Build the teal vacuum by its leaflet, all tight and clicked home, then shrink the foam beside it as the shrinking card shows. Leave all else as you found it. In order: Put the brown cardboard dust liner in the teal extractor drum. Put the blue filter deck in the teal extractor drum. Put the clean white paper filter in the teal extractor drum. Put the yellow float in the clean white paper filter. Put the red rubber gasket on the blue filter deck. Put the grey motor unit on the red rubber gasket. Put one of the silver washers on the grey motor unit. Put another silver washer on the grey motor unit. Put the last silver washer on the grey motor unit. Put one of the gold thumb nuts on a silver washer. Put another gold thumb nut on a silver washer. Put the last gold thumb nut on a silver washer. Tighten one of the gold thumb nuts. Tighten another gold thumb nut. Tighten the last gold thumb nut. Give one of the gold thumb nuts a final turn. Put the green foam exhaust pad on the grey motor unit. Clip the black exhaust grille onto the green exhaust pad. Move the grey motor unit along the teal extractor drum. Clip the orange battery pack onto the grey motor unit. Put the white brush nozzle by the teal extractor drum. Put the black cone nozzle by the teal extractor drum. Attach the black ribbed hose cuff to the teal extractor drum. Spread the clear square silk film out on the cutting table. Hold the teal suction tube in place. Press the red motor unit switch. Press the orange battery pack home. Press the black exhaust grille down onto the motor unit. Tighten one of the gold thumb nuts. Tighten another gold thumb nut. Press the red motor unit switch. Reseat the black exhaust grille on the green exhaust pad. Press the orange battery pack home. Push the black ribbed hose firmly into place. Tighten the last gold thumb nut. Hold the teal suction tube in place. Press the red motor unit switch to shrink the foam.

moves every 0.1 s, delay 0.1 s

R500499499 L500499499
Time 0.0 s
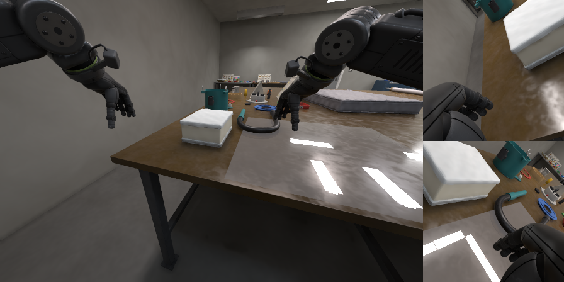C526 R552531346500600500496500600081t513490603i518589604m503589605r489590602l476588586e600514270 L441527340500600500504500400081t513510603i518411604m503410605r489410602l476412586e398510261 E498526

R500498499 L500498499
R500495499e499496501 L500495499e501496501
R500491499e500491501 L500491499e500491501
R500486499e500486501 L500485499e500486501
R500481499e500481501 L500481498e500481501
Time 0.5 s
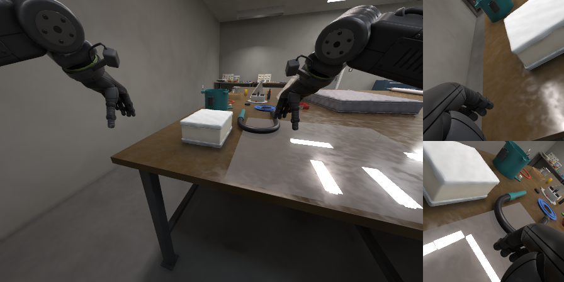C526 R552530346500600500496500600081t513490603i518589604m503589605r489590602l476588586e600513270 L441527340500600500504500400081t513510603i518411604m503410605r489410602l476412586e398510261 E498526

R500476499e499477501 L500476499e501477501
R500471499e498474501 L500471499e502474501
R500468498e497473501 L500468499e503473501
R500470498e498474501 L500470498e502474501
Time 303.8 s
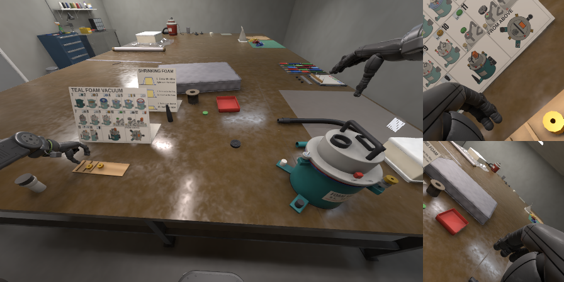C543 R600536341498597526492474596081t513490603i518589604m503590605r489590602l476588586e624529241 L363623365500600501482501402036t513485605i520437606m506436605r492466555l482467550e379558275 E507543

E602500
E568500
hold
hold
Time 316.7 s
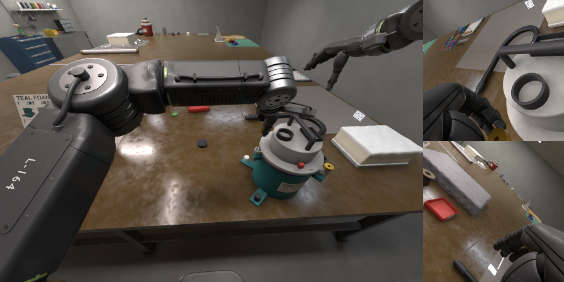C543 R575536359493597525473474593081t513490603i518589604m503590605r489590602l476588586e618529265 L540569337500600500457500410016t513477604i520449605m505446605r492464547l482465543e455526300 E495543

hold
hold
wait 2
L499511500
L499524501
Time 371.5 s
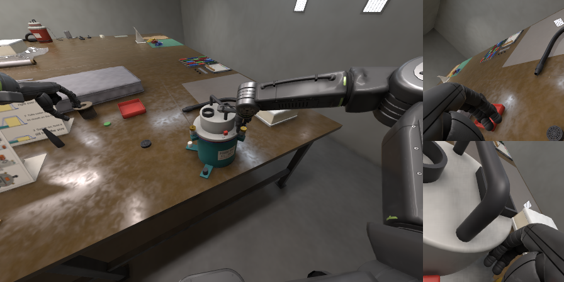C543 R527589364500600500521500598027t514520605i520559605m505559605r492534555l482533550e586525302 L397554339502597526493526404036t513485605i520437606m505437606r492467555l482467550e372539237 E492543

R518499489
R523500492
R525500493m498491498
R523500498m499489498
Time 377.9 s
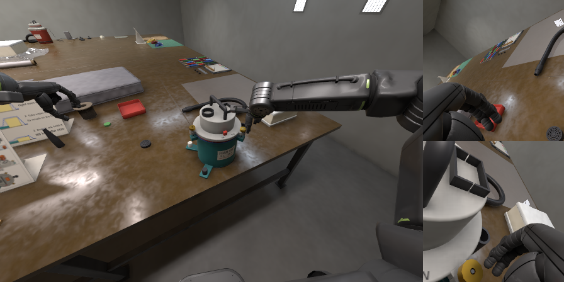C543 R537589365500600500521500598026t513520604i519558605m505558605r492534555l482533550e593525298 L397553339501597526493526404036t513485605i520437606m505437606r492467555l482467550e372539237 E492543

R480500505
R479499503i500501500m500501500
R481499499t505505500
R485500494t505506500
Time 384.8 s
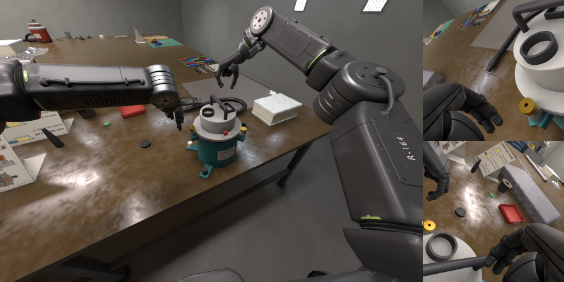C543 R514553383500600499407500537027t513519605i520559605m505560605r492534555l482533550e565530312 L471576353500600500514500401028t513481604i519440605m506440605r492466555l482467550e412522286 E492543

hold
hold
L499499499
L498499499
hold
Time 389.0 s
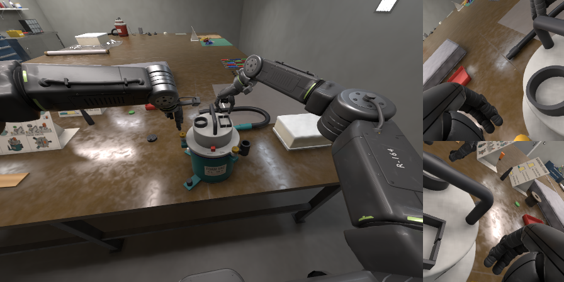C543 R514580382500600500407500537027t513519605i520559605m505560605r492534555l482533550e574542312 L471576353500600500514500401028t513481604i519440605m506440605r492466555l482467550e411522286 E492543

hold
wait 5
R502507499 L501508500
R505514500 L502517500
R506517501 L503524501
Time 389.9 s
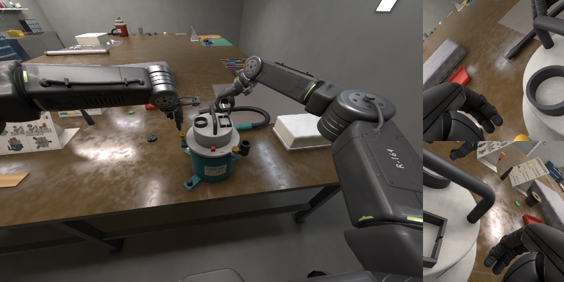C543 R514581382500600500407500537027t513519605i520559605m505560605r492534555l482533550e575543312 L471576353500600500514500401028t513481604i519440605m506440605r492466555l482467550e412522286 E492543

R504515500 L503525501
R501512499 L502520501
R500510498 L500516499
R499506498 L500512499
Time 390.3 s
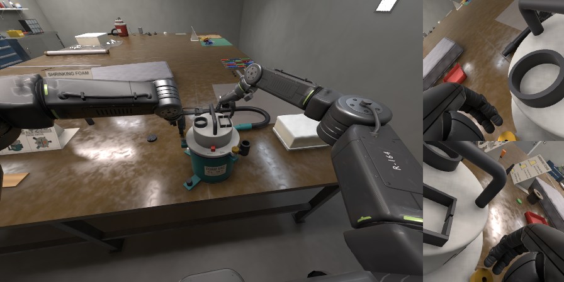C543 R515587383500600500407500537027t513519605i520559605m505560605r492534555l482533550e576546312 L472584354500600500514500401028t513481604i519440605m506440605r492466555l482467550e412526288 E492543

L500510498
L500507499
R500500498
hold
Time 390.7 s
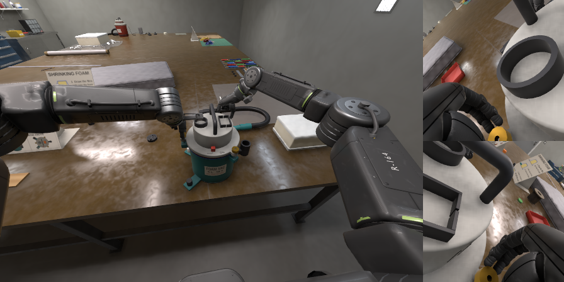C543 R515588383500600500407500537027t513519605i520559605m505560605r492534555l482533550e576547312 L472588354500600500514500401028t513481604i519440605m506440605r492466555l482467550e412528289 E492543

hold
hold
R495499494 L496499498
R491499490500501500500 L494499497
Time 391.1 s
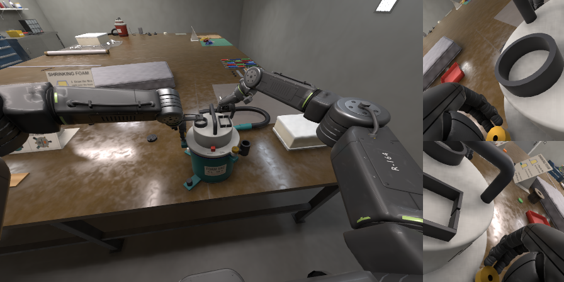C543 R515589383500600500407500537027t513519605i520559605m505560605r492534555l482533550e576547312 L472589354500600500514500401028t513481604i519440605m506440605r492466555l482467550e412528289 E492543

R492499486 L498498493e499497498
R498499485 L504499489e503495500
R507499489 L513499491
R513499495499500500500 L518499497
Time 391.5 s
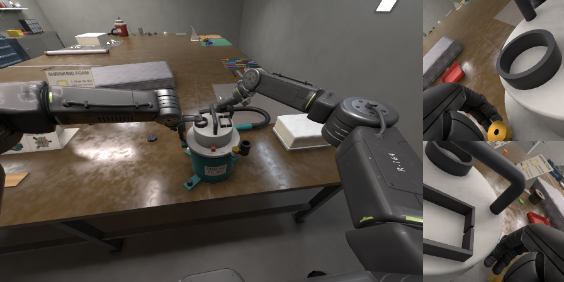C543 R514588379500600500407500538027t513519605i520559605m505560605r492534555l482533550e579546311 L472588352500600500514500401029t513481604i520438606m505439605r492466555l482467550e412527288 E492543

R514500505 L518499504i500503499
R512500512 L513500509m500506499
R511500518 L504500512m500506499
R510500520m499493498 L495500514m500502500
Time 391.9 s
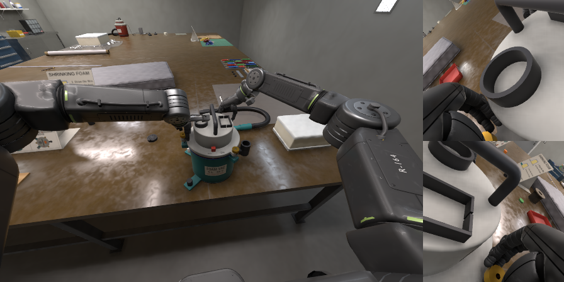C543 R517589381500600500407500538031t513519605i520560605m506566607r492534555l482533550e580547311 L477589354500600500514500401028t513481604i520441605m505440605r492466555l482467550e416527291 E492543

R505500519m499492498 L488500509
R498500516 L483499502500500500500m500499500
R490499509i499493499m500499500 L479499497
R485499500i500497500m500501501e485497503 L477499495t497498500
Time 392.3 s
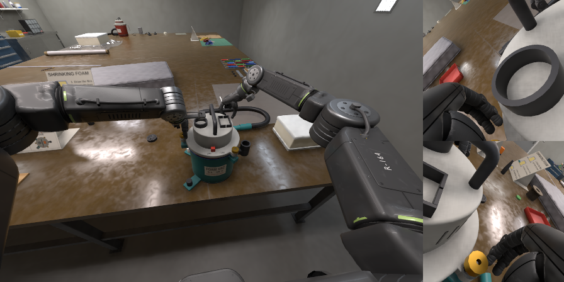C543 R518589387500600499407500538027t513519605i520560605m505558605r492534555l482533550e572548313 L473589356500600500514500401029t517483605i520441605m505441605r492466555l482467550e414529290 E492543

R484499491i500500501 L478499491t493497499
R485499484i500501500 L484500487t492494499e488497492
R489499480i500501500m500501500 L495500485t494493499
R492499478 L506499485t500498500
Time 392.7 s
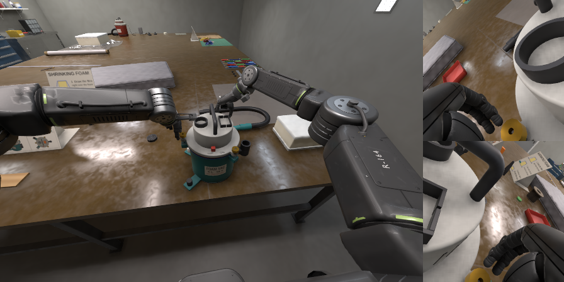C543 R514589385500600500408501538030t509517605i520559605m505559606r492534555l482533550e572546314 L467589354500600500514500401028t511481604i520441605m505441605r492466555l482467550e410529287 E492543

R498499478t506505500 L514498489t502500500
R503499481t506506500 L518499494
R510499488 L521500499t501501500i501503500
R516499496t500501500 L523500502i501506500
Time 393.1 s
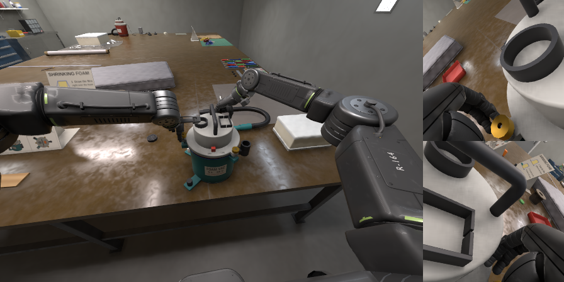C543 R513589379500600500407500538028t514519605i520559605m505560605r492534555l482533550e578545312 L471589351500600500514500401030t512480604i520435605m505441605r492466555l482467550e411527288 E492543

R516499505 L520499505i500507500
R513499512t499499500 L515499509
R511500517t499499500m500496499 L505499512i500501500m500506499
R509500520m500492498 L495500513i500499500m500502500
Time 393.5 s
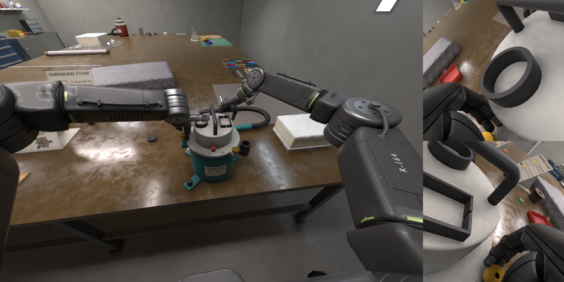C543 R517588381500600499407500538031t513520605i520560606m506566607r492534555l482533550e579546311 L477589354500600500514500401027t512480604i520442605m505440605r492466555l482467550e416528291 E492543

R504500519m499491498 L487500509e495502498
R498500516i498493499 L482500503m500499500e489500494
R491500508i498492499m500499500 L480499498
R485499500i500498500m500502501 L477499495
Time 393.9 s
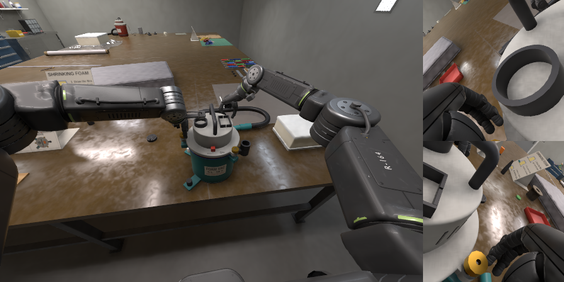C543 R518588387500600499407500538027t513519605i520559605m505557605r492534555l482533550e572547313 L473588356500600500514500401030t517483605i520441606m505441605r492466555l482467550e415528290 E492543

R483499491 L478499491t494497500
R485499485i500502500m500502500e507495497 L483500488t493494499
R489500481i500501500 L495500485t496494499
R492500478 L506499484t500498500
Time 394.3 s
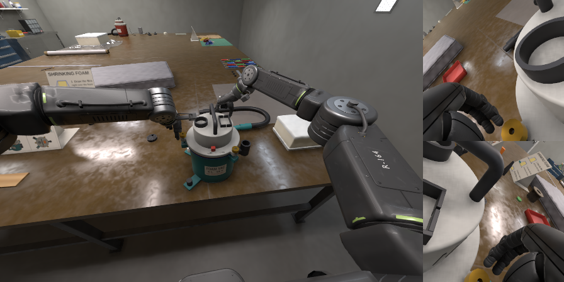C543 R514588385500600500408501538030t509516605i520559605m505559605r492534555l482533550e572547314 L467588354500600500514500401028t512481604i520441606m505440605r492466555l482467550e410528287 E492543

R498499477t506505500 L514498489t501500500
R503498480t506507499 L518499495
R510499488 L522500499t501501500
R516499496t500501500 L523500501i500506499
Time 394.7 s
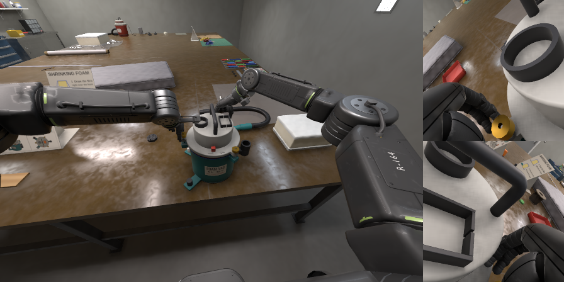C543 R513588379500600500408500538027t513520604i520559605m505560605r492534555l482533550e578545312 L471588351500600500514500401030t512480604i520435606m505440605r492466555l482467550e411527288 E492543

R516499505t499499500 L520499505i500507499
R513499512 L515499510i500505499m501505499e516501508
R511499518m500496499 L505499513i500501500m501506499
R509500520m499492499 L495500513i500499500
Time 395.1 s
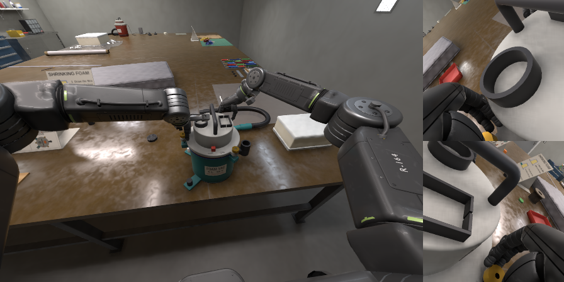C543 R517588381500600500407500538031t513520604i520560606m506566606r492534555l482533550e580546311 L477588354500600500514500401027t513481604i520443605m505440605r492466555l482467550e416528291 E492543

R504501519m499491498 L487500508m499500500
R498500516i498493499 L482500502m500499500
R491500508m501500500 L479499498i500499500m500499500
R485499500m500502501 L477499495
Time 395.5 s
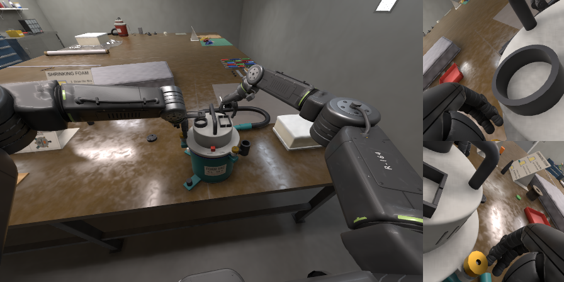C543 R518588387500600499407500538026t513520604i520559605m505557604r492534555l482533550e572547313 L473588356500600500514500401029t517483605i520441605m505441605r492466555l482467550e414528290 E492543

R483499491i500501500 L479500491t494497500
R485499484e507495498 L484500488t493493499
R489500480 L495500485t495494499
R493499478 L505499484t500498500
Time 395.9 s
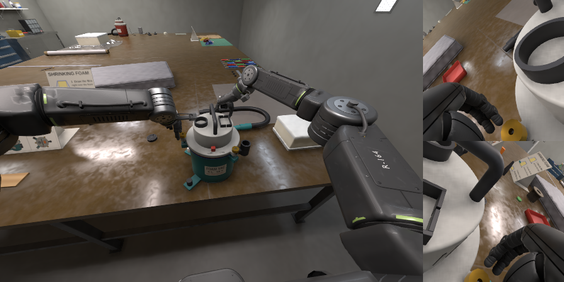C543 R514589385501600500408501538030t509517604i519559605m505559605r492534555l482533550e572547314 L467589354500600500514500401028t512481604i520441605m506441605r492466555l482467550e410529287 E492543

R498499478t506505500 L514498489t501501500e508496503
R503498481t506506500 L518499495t502501500e515496507
R510499488 L522500499t501501500
R516499496t500501500 L523500501i500507499
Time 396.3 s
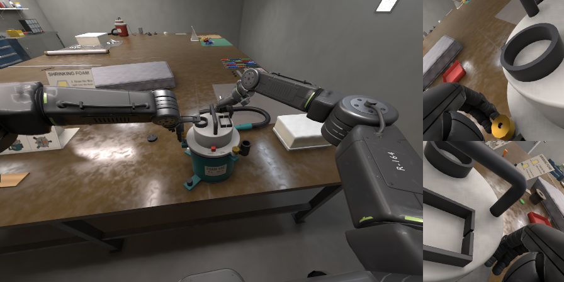C543 R513588379500600500407500538027t513519604i519560605m505559605r492534555l482533550e578545312 L471588351500600500514500401030t512481604i520435606m506441605r492466555l482467550e411527288 E492543

R516499505t499499500 L521499505i500507499
R513499512 L515499509i500505499m500505499
R511500517m500496499 L508499508i500500501m500506499
R509500520m500493498 Li500499501
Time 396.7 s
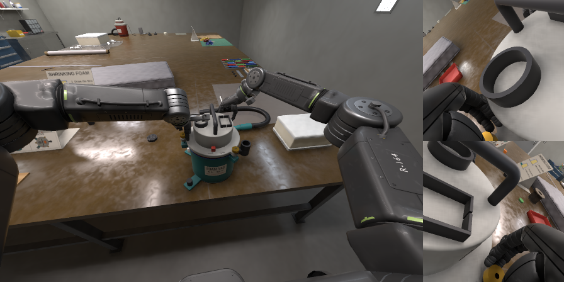C543 R517588381500600500407500538032t513519604i520561605m506566607r492534555l482533550e580546311 L477588354500600500514500401027t512481604i520443605m505440605r492466555l482467550e416527291 E492543

R504501519m500492497 Lm500500501
R499500516i499493499m500495498 Li500499500m500499500
R497500509i499493499m500499500
Ri500498500m500501501
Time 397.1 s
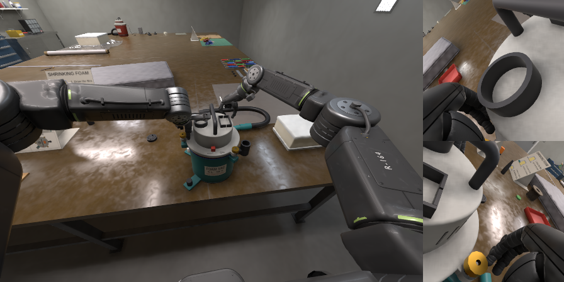C543 R518589387500600499407500538027t513519604i520560605m505558604r492534555l482533550e573547313 L477588355500600500514500401028t512481604i520441606m505441605r492466555l482467550e417528291 E492543

Rm500502501
Ri500501500
Ri500501500 L500500499
hold
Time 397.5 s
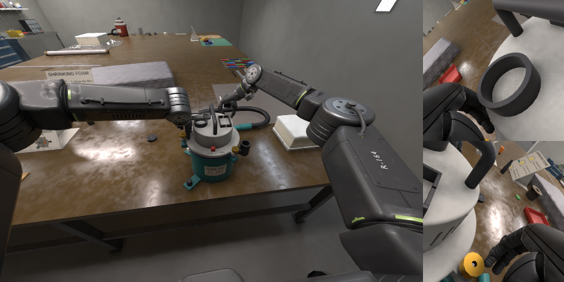C543 R518589388500600499407500538028t513519604i520559605m505559605r492534555l482533550e571547314 L477588355500600500514500401028t512481604i520440606m505441605r492466555l482467550e417528291 E492543

hold
R499499499501499500500 L496499504
L491499507
L485500506
R498499498 L481500501
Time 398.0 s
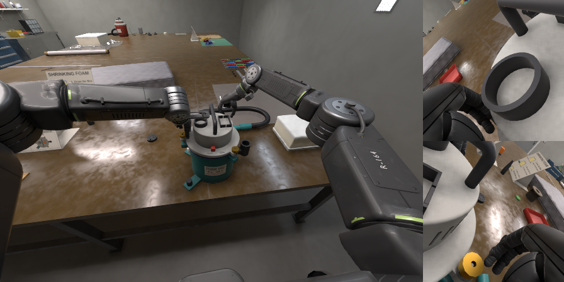C543 R517588388500600500407500537028t513519604i520559605m505559605r492534555l482533550e570547314 L476588356500600500514500401028t512481604i520440606m505441605r492466555l482467550e417528291 E492543

R493499497 L478500498
R488499495 L477500495
R485499489 L479500491t493497499
R486500484e509495497 L484500488t492493499e488497492
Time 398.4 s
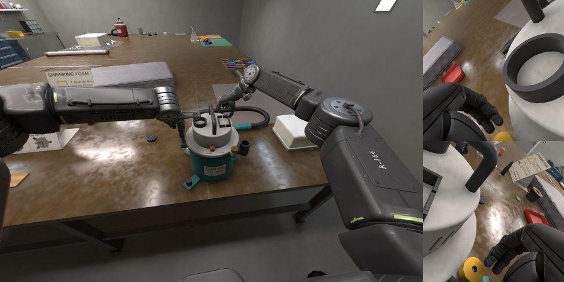C543 R515588388500600500407500537028t513519604i520559605m505559605r492534555l482533550e569547315 L469588356500600500514500401033t517486605i520440606m505441605r492466555l482467550e411529290 E492543

R489500480 L495500485e493495494
R493499477t502502500 L505499484t500498500
R498499477t506505500 L514498488t502500500
R503498481t507507500 L518499495t502501500
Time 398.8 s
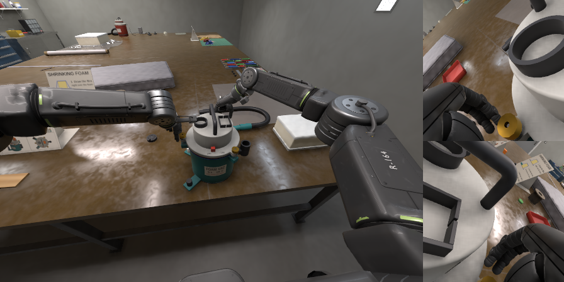C543 R512589381500600501407500537033t509514604i520559605m505559605r492534555l482533550e574545312 L468589351500600500514500401027t511480604i520439606m505441605r492466555l482467550e408528286 E492543

R510499489 L521499499i500504499
R516499497t500501500 L523500502i500507499
R516499505 L520499505i500507499
R513499512 L515499509i500505499
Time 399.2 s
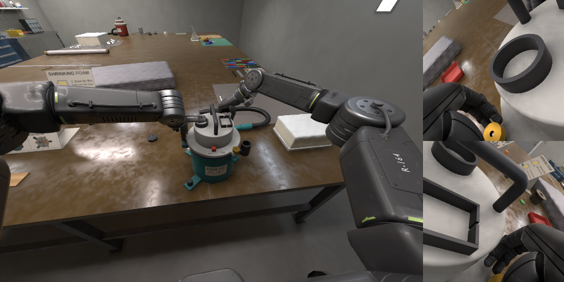C543 R516589379500600500407500537028t514520604i520559605m506561605r492534555l482533550e581545310 L475589352500600500514500401030t512480604i520440605m505436606r492466555l482467550e414527289 E492543

R511500517t499499500 L505499513i500501500m500506499
R509500519m499493498 L495500514i500499500m500502499
R504500519m499492498 L487500509m500501500
R498500516i499493499 L482500502m500499500e488500494
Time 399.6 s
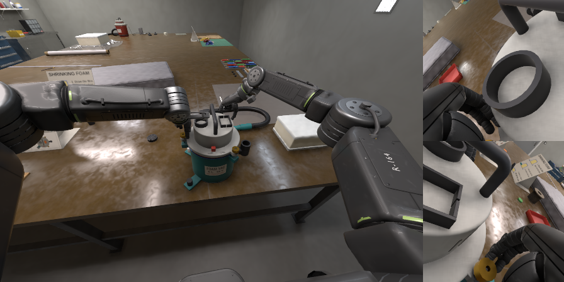C543 R519588385500600500407500537031t513519604i521565606m505560605r492534555l482533550e577547312 L476589356500600500514500401026t512481604i520442605m505441605r492466555l482467550e417529292 E492543

R490500508i499493499m500499500 L479499497i500499500e485498492
R484499500i500498500m500501501 L477499495
R483499491m500502501 L478500491t493497500
R485500484i500501500 L484500488t492494499
